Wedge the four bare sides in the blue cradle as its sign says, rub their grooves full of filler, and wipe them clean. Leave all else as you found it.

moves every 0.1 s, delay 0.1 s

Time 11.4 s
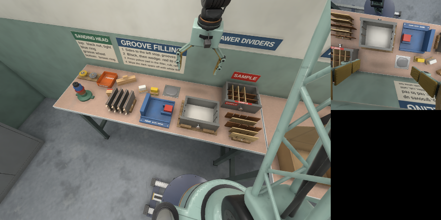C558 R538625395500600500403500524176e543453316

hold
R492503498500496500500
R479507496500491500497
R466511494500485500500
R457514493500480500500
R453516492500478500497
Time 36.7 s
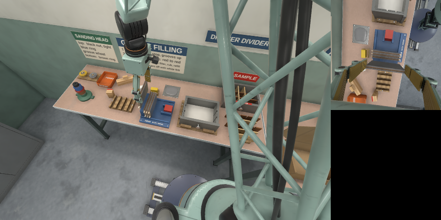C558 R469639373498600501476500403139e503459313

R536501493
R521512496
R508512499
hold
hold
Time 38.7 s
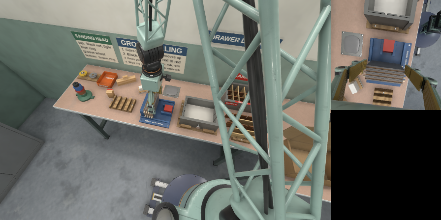C558 R482663371501600500476500403140e501470330

R500501500
hold
hold
R500494501
R499483501
R492475508500504500489
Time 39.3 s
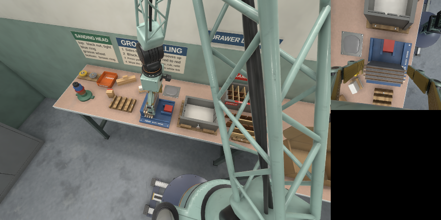C558 R482662371501600500476500403156e502468327

R481474519500509500500
R472483529499513500477
R466495535499516500500
R464504538500517500482
R464508538501517500500
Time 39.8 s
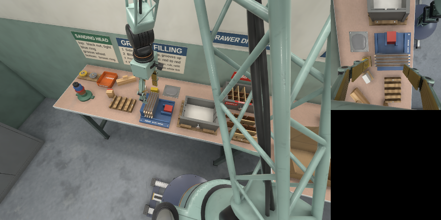C558 R469653385502600498455499411129e497472329

R464507537502518501482
R463507537502517501500
R463507537502517501482
R464507538502517502500
R464507538502517502482
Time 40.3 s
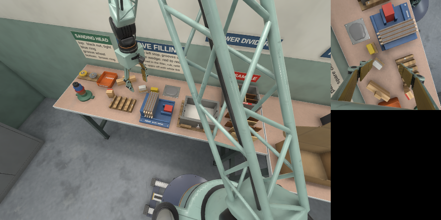C558 R451656403502600498431500428096e489483337

R464507537502517502500
R463508537502517501482
R463508537503517501500
R466507534503516502487
R473506528502513502500
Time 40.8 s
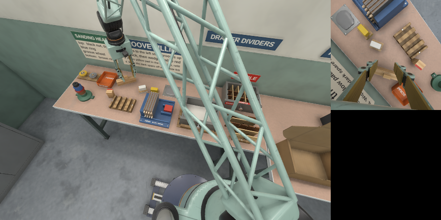C558 R430660425502600498410501457061e477503349

R483504519502508502500
R492503508
hold
hold
R500511500
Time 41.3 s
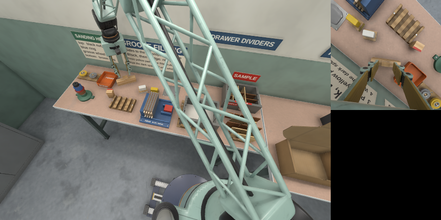C558 R424661432500600499406500466056e475507351

R500522500
R500524500500501500500
R500515500
R500507500
hold
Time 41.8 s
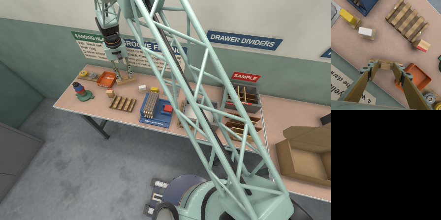C558 R424670432500600500406500467056e473512354

hold
R500499500500500500466
hold
hold
hold
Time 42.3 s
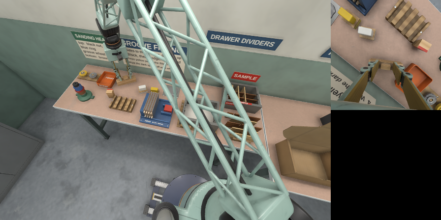C558 R424670432500600500406500467043e473512354

hold
hold
hold
hold
R501488499
R503475497500499500500
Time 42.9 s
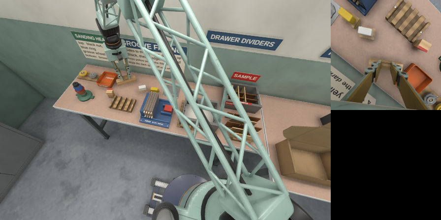C558 R424670432500600500406500467035e474511353

R510463490500496500500
R518462483500492500500
R528468473499488499500
R534479467499484499500
R537487464498483499500
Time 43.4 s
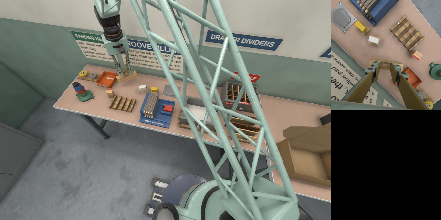C558 R433652422499600502412500453035e483490342

R538488463498484498500
R538489463498484498500
R538489463498483498500
R538489463498483498500
R537489464497484498500
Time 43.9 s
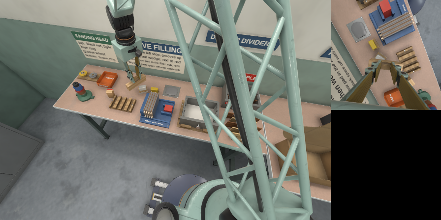C558 R454646402499600502431501427035e495473329

R537489464497484498500
R538489463498483498500
R538489463498483498500
R538489463498483498500
R537493464498483498500
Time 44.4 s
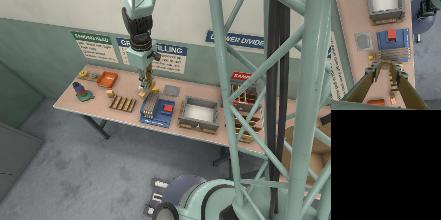C558 R472640384499600502455501411035e505462319

R534498467498484499500
R523509478498490499500
R511518490498496498500
R503515498
hold
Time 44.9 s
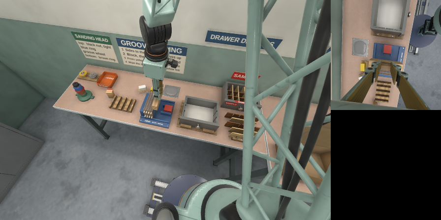C558 R487643369500600500476500403035e512457315

hold
hold
R499513500
R499526500
R499539501
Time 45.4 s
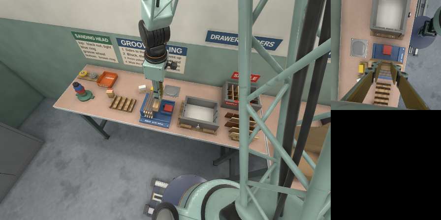C558 R486646370501600500476500403035e510459317

R499541500
R498535501
R498524501
R499514500
R499508500
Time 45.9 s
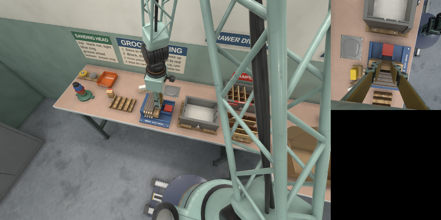C558 R486665370501600500476500403035e503471332

R499504500
hold
hold
hold
R500501500500500500521
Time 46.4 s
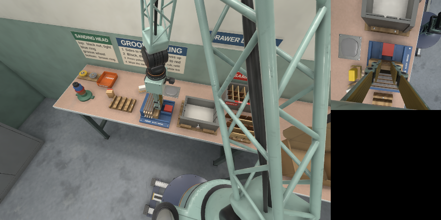C558 R486667370501600500476500403035e503472332

hold
hold
hold
hold
hold
R500493500
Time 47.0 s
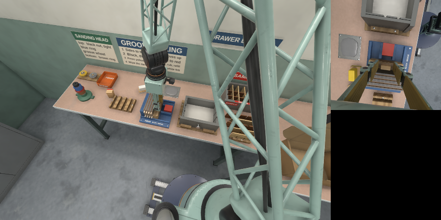C558 R486667370501600500476500403056e503472332

R500481500
R498468501
R494458502
R484463505500506500500
R468480511500516500500
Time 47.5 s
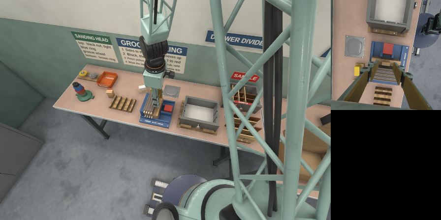C558 R484654370500600500476500403056e507464323

R456498517499522500500
R451507518499523500500
R450509518500523500500
R450510517500523501500
R450510517501523502503
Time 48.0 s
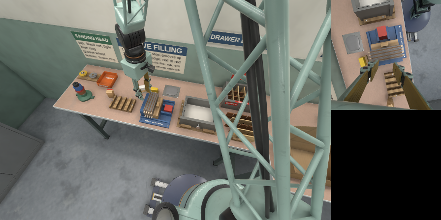C558 R462651379502600499442501419056e495468323

R450509518501523502500
R449510518501523502500
R450511518501523502500
R450510517502523502500
R449510517502522502500
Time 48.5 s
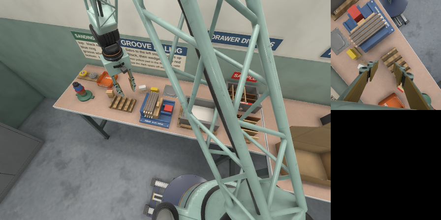C558 R432656389502600499410501456059e476483329

R449510518501523502500
R450510518501523502500
R455510516502520502500
R462507513502517502500
R475505510501512502500
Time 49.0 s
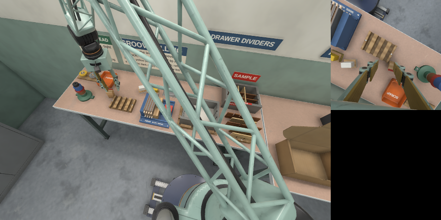C558 R406661398502600499400502495059e462498334

R489503505
hold
hold
hold
R500511499501500501500
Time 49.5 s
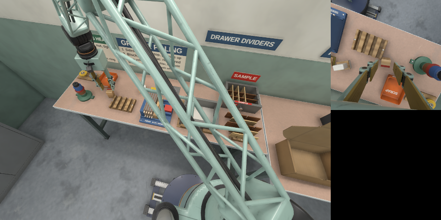C558 R402662400501600499400501502059e461500334

R500521499
R500523499
R501515500
R501507500
hold
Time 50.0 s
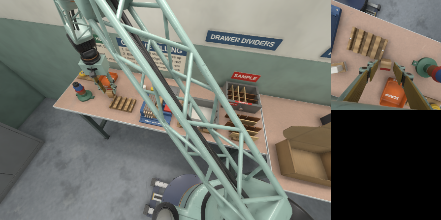C558 R402670400500600500400500502059e459504336

hold
R500499500500500500467
hold
hold
hold
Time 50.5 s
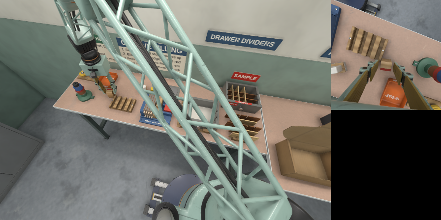C558 R402670400500600500400500502046e459504336

hold
hold
hold
hold
R500489499
R502477499
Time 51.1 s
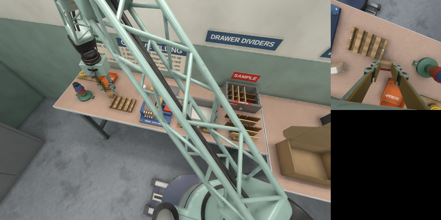C558 R402670400500600500400500502039e459503336

R510467496500504500500
R519466494499508500500
R529471490499516500500
R537480488499523499500
R543488486499526499500
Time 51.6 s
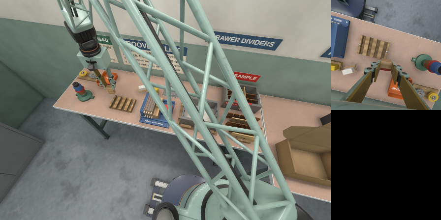C558 R412654396499600501402499521039e470487329

R545490485499526499500
R547491484498526499500
R547491484498526498500
R547491484498527498500
R547491484499527498500
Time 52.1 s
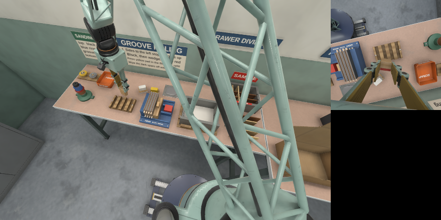C558 R437649388498600501425498566039e485473324

R548491484499526498500
R547491484498526498500
R547491484498526498500
R547491484498526498500
R547491484499526498500
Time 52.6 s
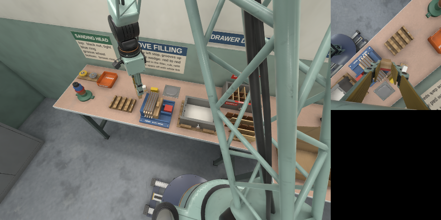C558 R463644378499600501466499594039e501462318

R547492485499526498500
R546493485499526498500
R543496486499525498500
R535507488499521498500
R526519491499515498500
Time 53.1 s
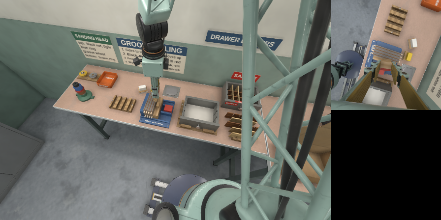C558 R487640370498600501514499599039e514456313

R515525495499508498500
R506524498
R501514500
hold
hold
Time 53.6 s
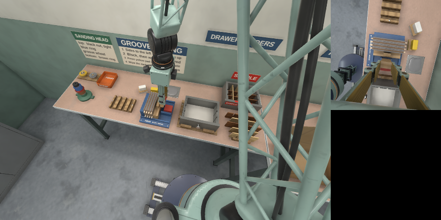C558 R493651368500600500524500597039e513460320

hold
R500511501
R500521501
R499526501
R499523500
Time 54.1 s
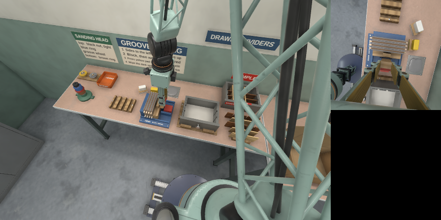C558 R493656368500600499524500597039e510465326

R499519500
R499515500
R499510499
R500507500
hold
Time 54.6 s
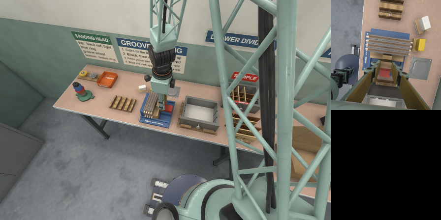C558 R492665368500600500524500597039e508469331

R501503500
hold
hold
R501503500500500500513
hold
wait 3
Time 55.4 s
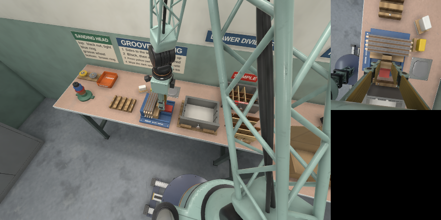C558 R492665368500600500524500597039e508469331

hold
hold
hold
R500493500
R500483500
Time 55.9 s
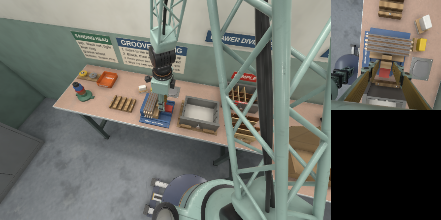C558 R492665368500600500524500597052e508469331

R500481499
R499490500
R499497501
hold
hold
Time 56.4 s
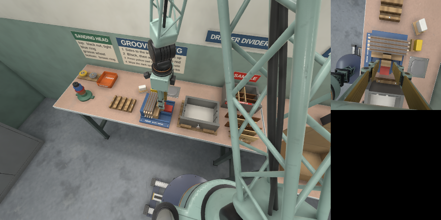C558 R492659368500600500524500597052e510466327

hold
R500500500500500500468
hold
hold
hold
hold
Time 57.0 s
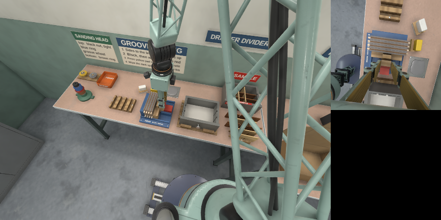C558 R492659368500600500524500597026e510466327

hold
R500502500
R500505500
R500508500
R500508500
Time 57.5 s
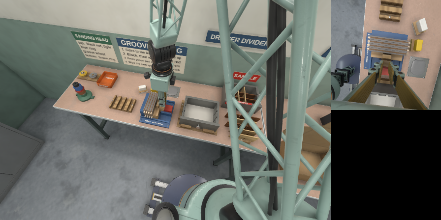C558 R492660368500600500524500597020e509466328

R500508500
R500511500
R500515500
R500517500
R501518500
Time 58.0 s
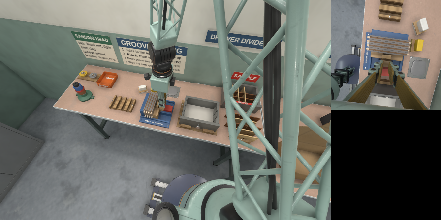C558 R492662369500600500524500597020e509467329

hold
hold
hold
R500508500500500500509
R500498501500500500511
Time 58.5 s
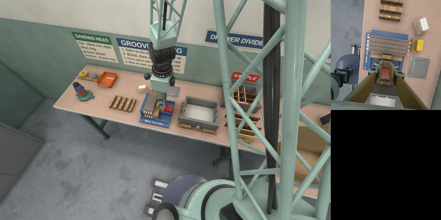C558 R492662369500600500524500597020e509467329

R497485508
R493475517500499500503
R488477531
R484485541500498500503
R481490546500498500500
